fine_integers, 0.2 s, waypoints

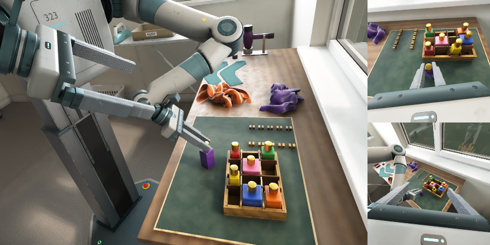R 475 -162 459, 36 71 -60, 74 -61 -28, 128. L 462 87 112, 61 31 -73, 45 -89 0, 23. Camera 775 -442 636, -49 67 -56, 85 50 -15
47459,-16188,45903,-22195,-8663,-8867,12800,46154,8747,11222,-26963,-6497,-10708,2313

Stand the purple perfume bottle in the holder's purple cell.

47470,-16169,45895,-22193,-8661,-8863,12800,46199,8755,12741,-26963,-6496,-10706,36
